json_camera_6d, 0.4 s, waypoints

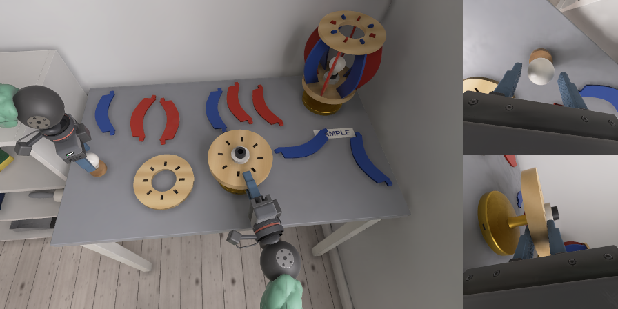R 40 62 670, -32 -82 48, 0 -50 -86, 22. L -395 9 717, 0 51 86, -44 -77 45, 61. Base. Camera 697, 0 -51 -86
{"right": {"position": [0.040, 0.062, 0.670], "rotation": [-0.949, 0.273, -0.158, -0.001, -0.505, -0.863], "gripper": 0.022}, "left": {"position": [-0.395, 0.009, 0.717], "rotation": [-0.896, 0.381, -0.226, -0.443, -0.773, 0.454], "gripper": 0.061}, "base": [0.000, 0.000, 0.000]}

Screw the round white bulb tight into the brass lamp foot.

{"right": {"position": [0.040, 0.063, 0.671], "rotation": [-0.949, 0.275, -0.155, -0.008, -0.512, -0.859], "gripper": 0.000}, "left": {"position": [-0.395, 0.018, 0.732], "rotation": [-0.896, 0.382, -0.225, -0.444, -0.773, 0.453], "gripper": 0.061}, "base": [0.000, 0.000, 0.000]}
